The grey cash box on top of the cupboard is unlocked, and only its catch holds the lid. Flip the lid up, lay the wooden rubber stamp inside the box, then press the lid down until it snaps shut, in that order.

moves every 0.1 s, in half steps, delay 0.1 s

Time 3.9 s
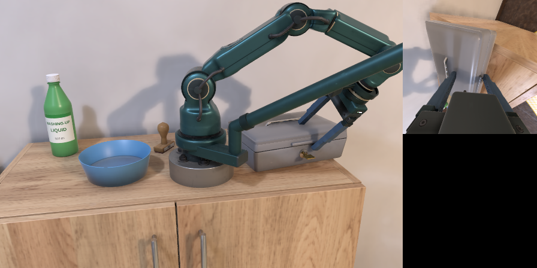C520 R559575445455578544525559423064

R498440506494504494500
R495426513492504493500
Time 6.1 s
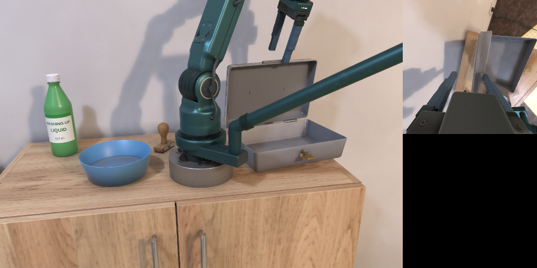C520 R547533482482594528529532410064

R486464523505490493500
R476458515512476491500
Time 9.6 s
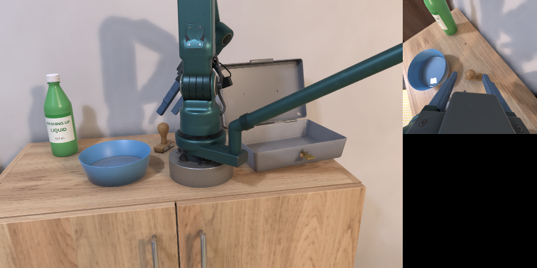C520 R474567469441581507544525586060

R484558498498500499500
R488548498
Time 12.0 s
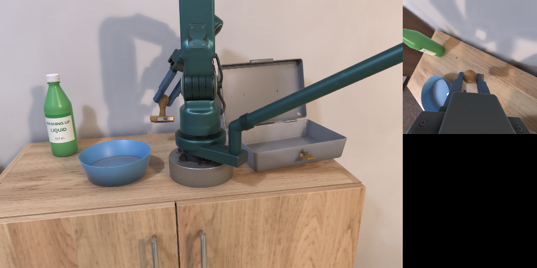C520 R470560479445583512576543549029

R555452483460574486500
R563464467461574490500
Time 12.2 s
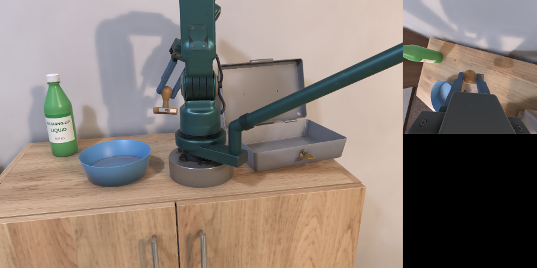C520 R473555479451586512585544529029

R571478455460574492500
R577490449459574496500
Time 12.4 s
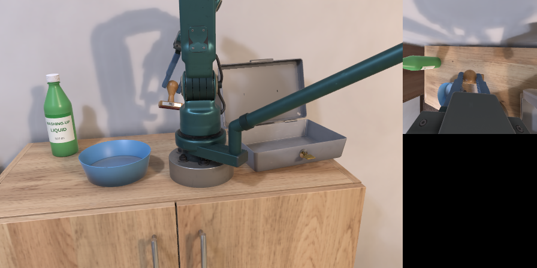C520 R478552478456589512590543507029

R588504444457572495500
R598516444455570497500
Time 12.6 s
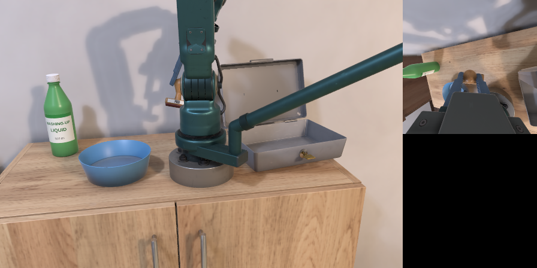C520 R484551474460591511590542485029

R611526444451568500500
R619530445449566507500
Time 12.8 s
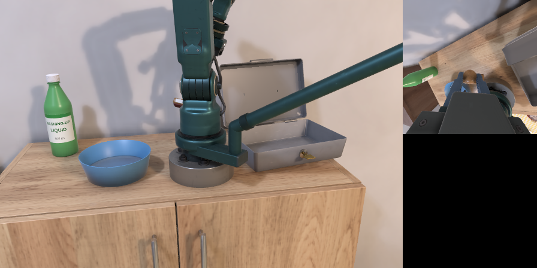C520 R491551470462592508585538464029

R622532450448562516500
R618530455449560524500
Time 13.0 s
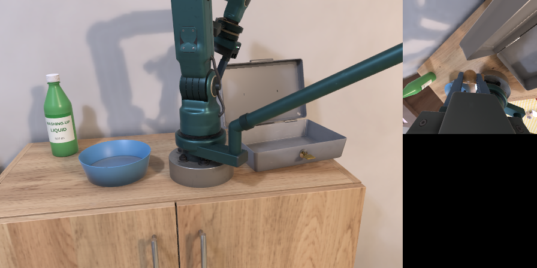C520 R500554466463593503576532444029

R611530467452558534500
R605532478456558540500
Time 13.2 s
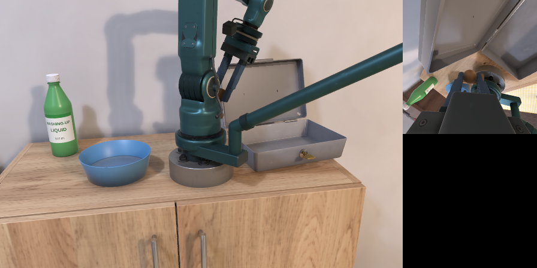C520 R510556462457590496564527428029

R600540488459556543500
R593548495461556544500
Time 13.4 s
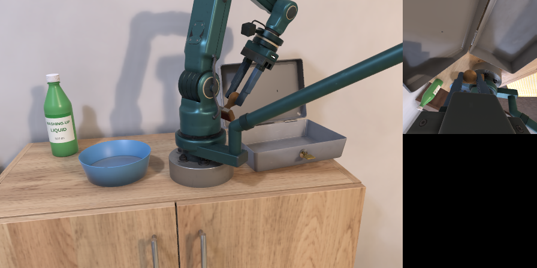C520 R518558460447585493549523416029

R581558499461552544500
R570568499465546540500
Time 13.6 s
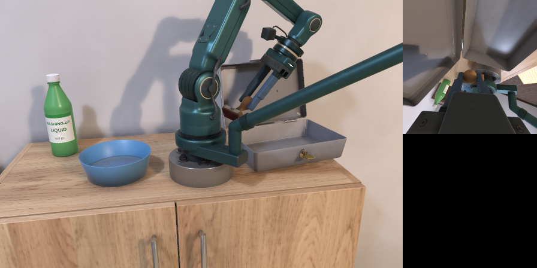C520 R526561459437577493533519408029

R549572498472536532500
R532568499479526524500
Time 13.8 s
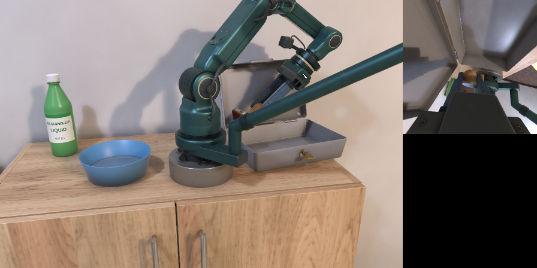C520 R532565460427569494519512402029

R515548499
R508528501
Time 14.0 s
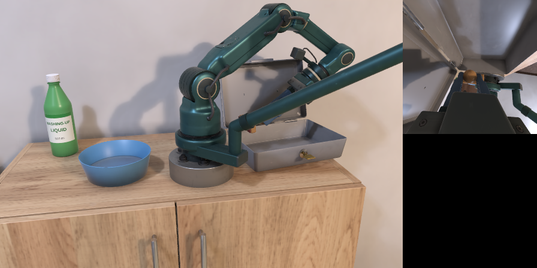C520 R535571459422562496510506401029

hold
hold
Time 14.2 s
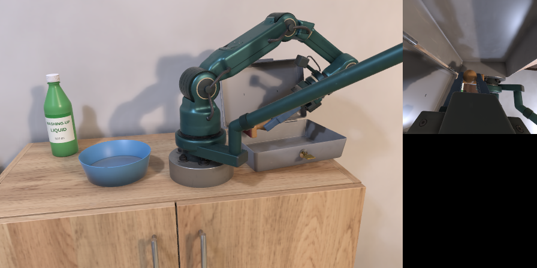C520 R536574459420560497507504400029

R500502500
hold
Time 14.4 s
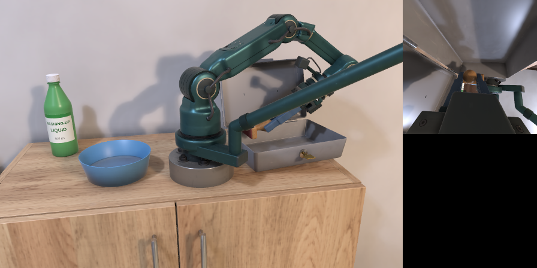C520 R536574459420560497506504400029

R500504500
R500520500
R500542500
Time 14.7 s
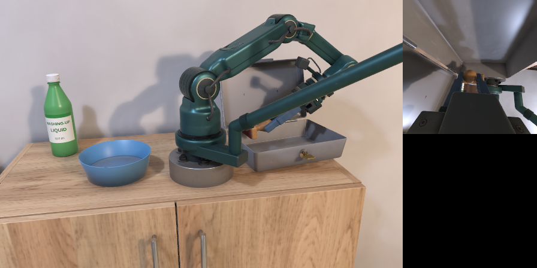C520 R536574459420560497506504400029

R501558498
R501564498
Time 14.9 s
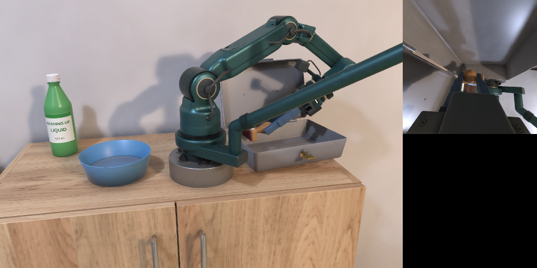C520 R536577459420560497506504400029

R501558498500502500500
R500548500
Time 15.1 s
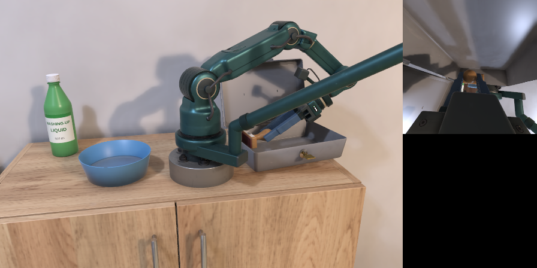C520 R536582459420560497506504400029

R500530500
hold
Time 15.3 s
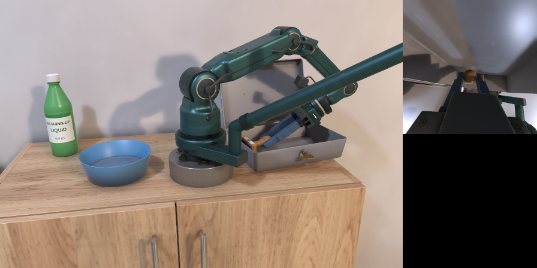C520 R536586459420560498506504400029

hold
hold
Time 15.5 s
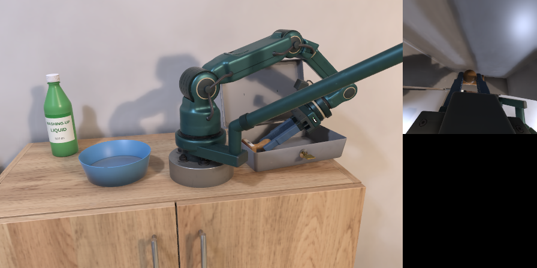C520 R536588459419559497506504400029

hold
R500500500500500500500
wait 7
R500500500500500500535
hold
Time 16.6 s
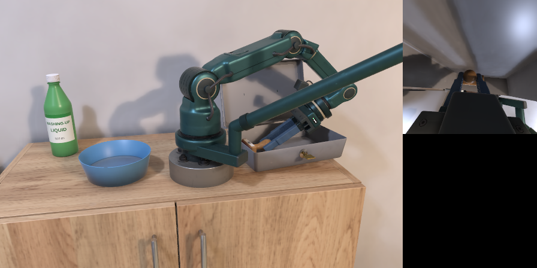C520 R536588459419559498506504400029

hold
hold
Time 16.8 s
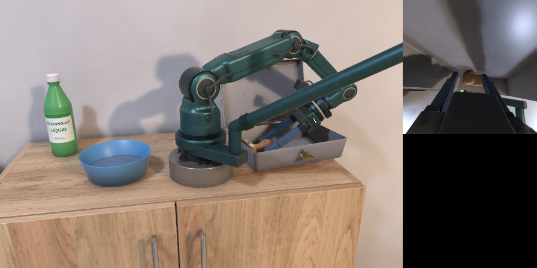C520 R536588459420559498506504400064

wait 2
R502496501
R506482500503500499500
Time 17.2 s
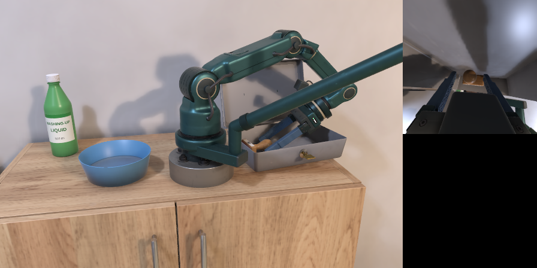C520 R536588459419559497506504400064

R513464500503500497500
R523446500503502491500
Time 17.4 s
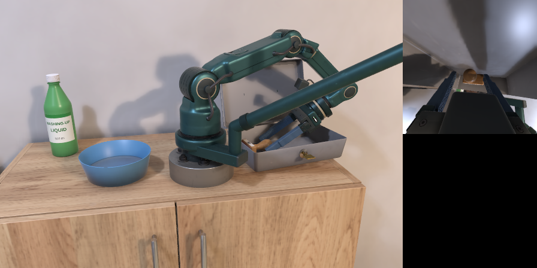C520 R536586459420560498506504400064

R530438498506504483500
R534448493513506464500
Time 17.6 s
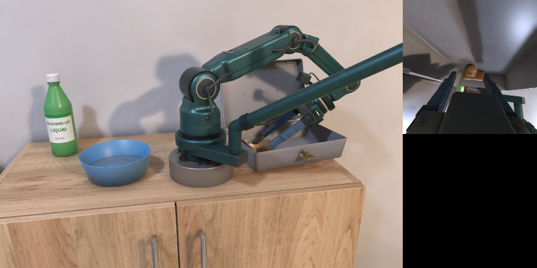C520 R538582459421562499505505400064

R537456490518506449500
R537450496526506445500
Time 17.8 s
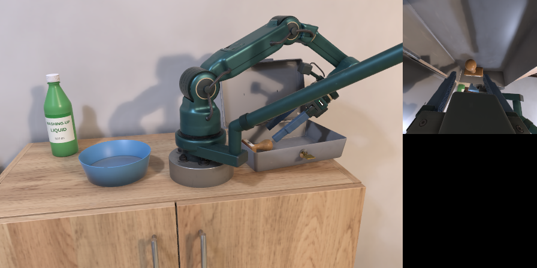C520 R541578459427569502504508400064

R537430509532504450500
R532406528535500466500
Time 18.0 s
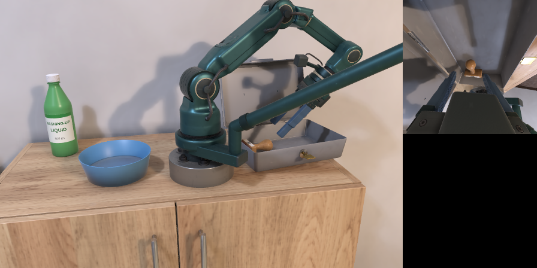C520 R544574458439579509504514401064

R526386545537496479500
R524374557540496478500
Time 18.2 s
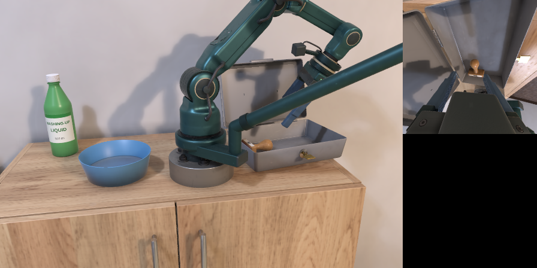C520 R547567461447583517506523403064

R524370566544498471500
R521368573549500464500
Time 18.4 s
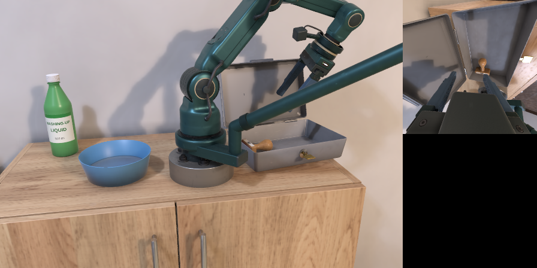C520 R549557465451584525509533406064

R514374579549498464500
R505388587545492474500
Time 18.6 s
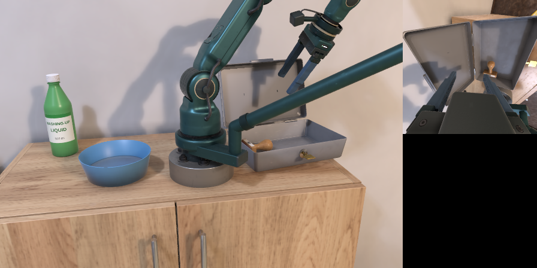C520 R551547471460584536513544411064

R495410587537484485500
R486452576527482495500
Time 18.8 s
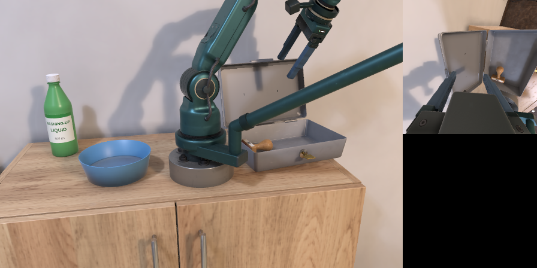C520 R551538477466583545518553417064

R482488557517484500500
R485506535
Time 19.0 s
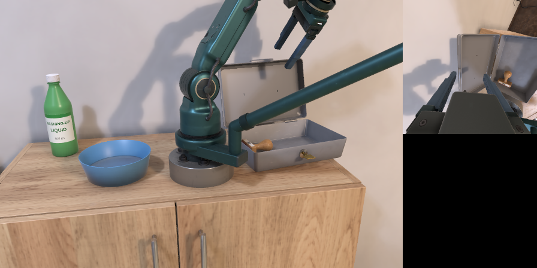C520 R550534483465580549523558422064

R491508518506496502500
hold
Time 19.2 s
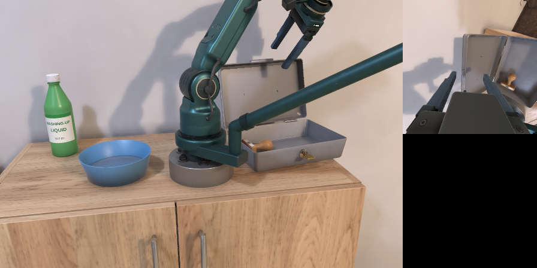C520 R549535486463579550525560424064

hold
hold
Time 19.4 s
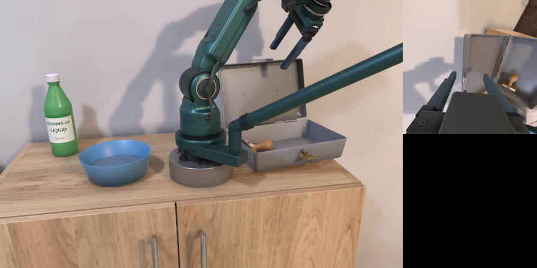C520 R549535486463578550525561424064

R498504499
R492518504
R487534508
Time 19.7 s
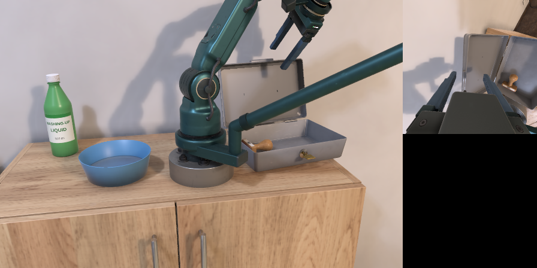C520 R548535486463578550525561425064

R481542512497500501500
R481542512
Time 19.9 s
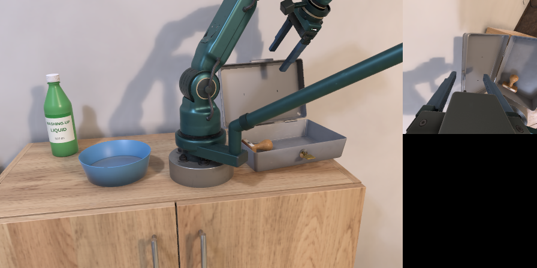C520 R548537487463578550525561425064

R487530508
hold
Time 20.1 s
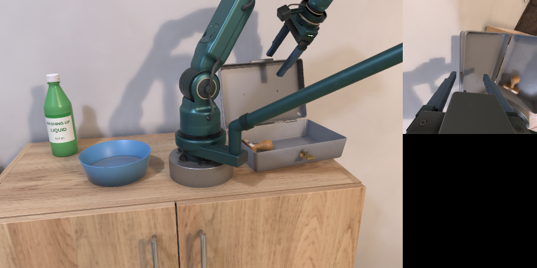C520 R546541488462578550524560424064

R501502492
R505494480
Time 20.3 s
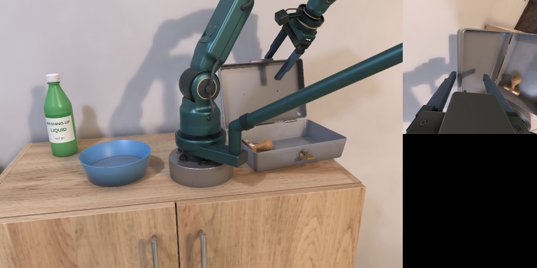C520 R545543488462578550524560424064

R510488465
R513486456499498502500
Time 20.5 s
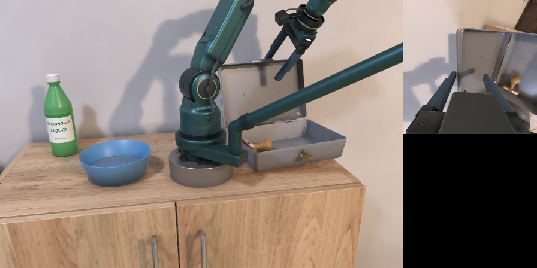C520 R546542487462578550524560424064

R517486445
R520490437
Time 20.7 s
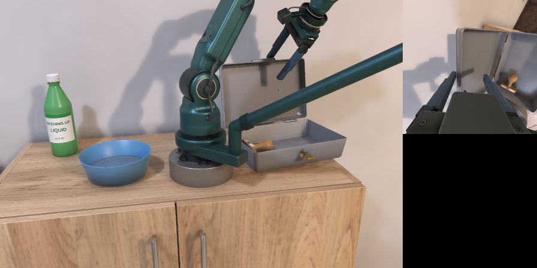C520 R546541484462578550524560424064

R521494433
R522498431499498502500
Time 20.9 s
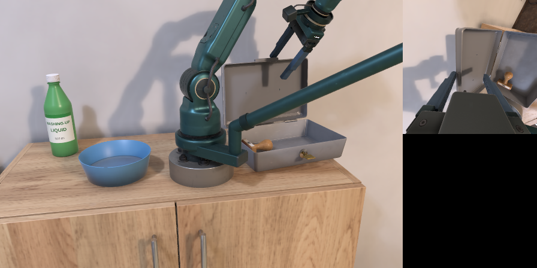C520 R548540480461578549524560424064

R521500433
R521504435
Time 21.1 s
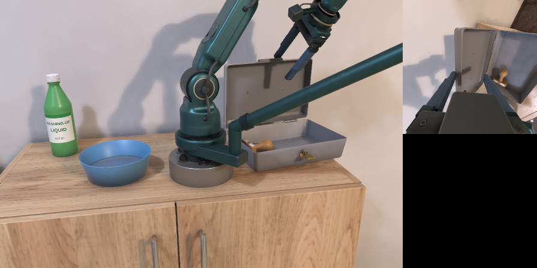C520 R550540474461578549524561424064

R520508437497498501500
R519512441
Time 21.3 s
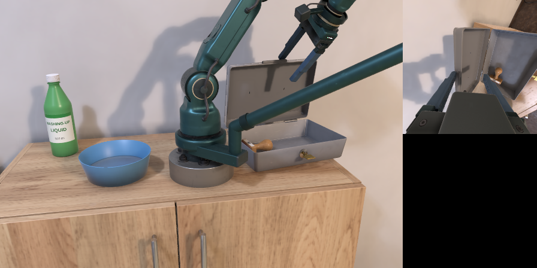C520 R551540469460577549525561424064

R518516443
R516518444499500502500
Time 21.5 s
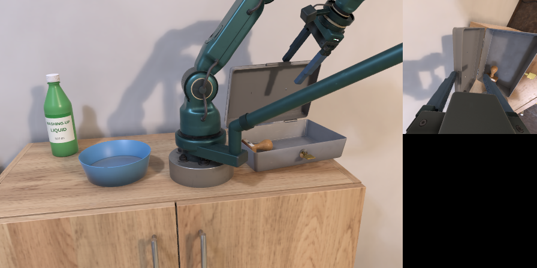C520 R553541464460578549525560424064

R516524448499500502500
R515532450
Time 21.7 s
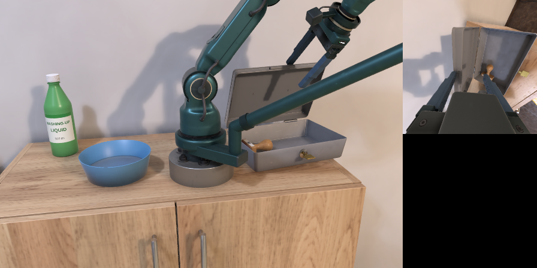C520 R554542460459578548525560424064

R514542454497498501500
R513552456497498501500
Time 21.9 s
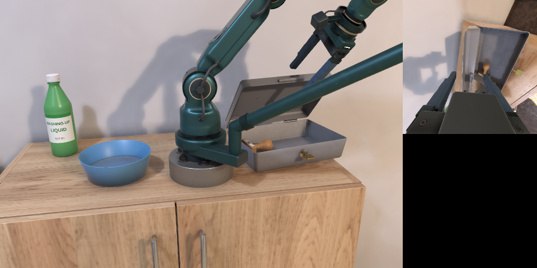C520 R556544456459577548524560424064

R513562458497498503500
R512572460497498503500
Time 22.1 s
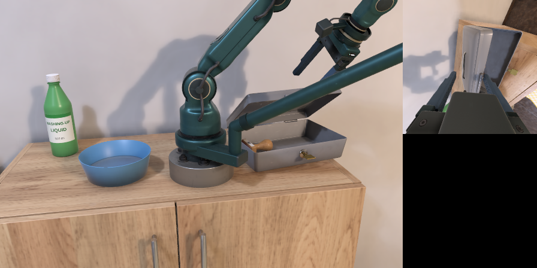C520 R557548453458577548524560424064

R511580463
R509582469497496501500
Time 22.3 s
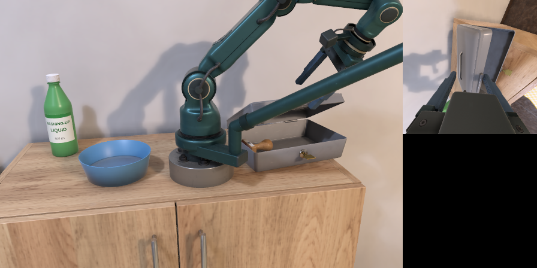C520 R558553449457577547524560424064

R506580477
R505572485497498501500
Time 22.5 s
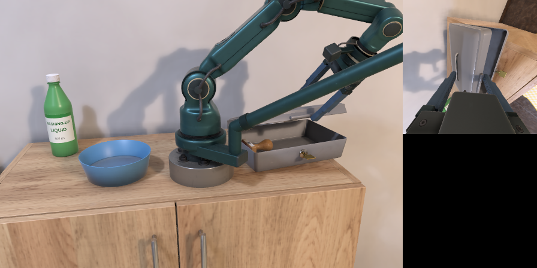C520 R559560447457577547524560424064

R503560491497498501500
R501550496
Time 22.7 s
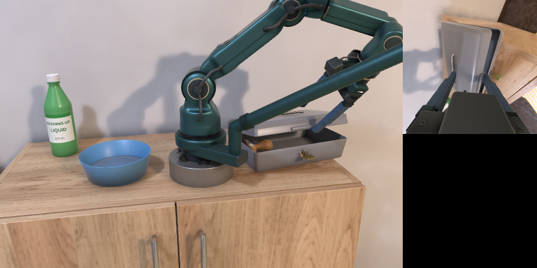C520 R559566445456577546525559424064

R501538498
R500528500499500502500
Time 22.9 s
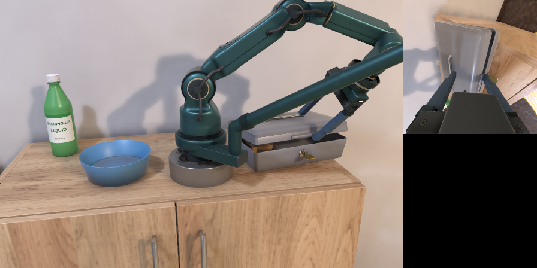C520 R559570445456577545525559423064

R500520500
R500516500
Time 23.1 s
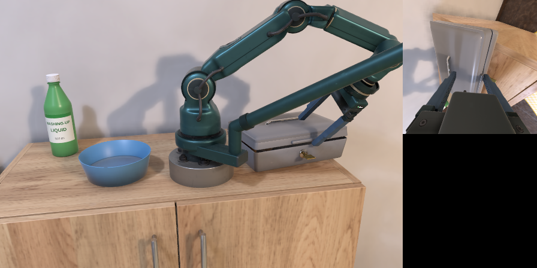C520 R559573444455578545525559423065

R500514500
R501514498
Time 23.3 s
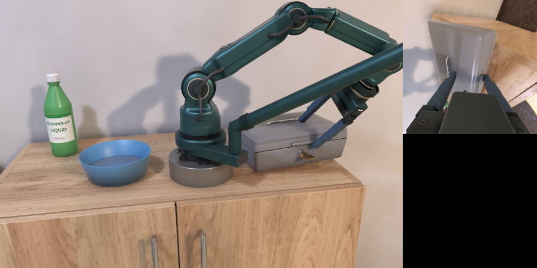C520 R559574444455577545525559423064

R501510498
hold
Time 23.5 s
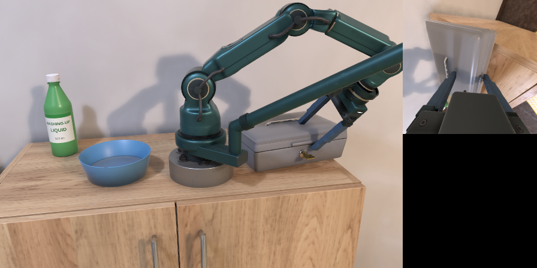C520 R559575444455577545525559423064

hold
R510494491
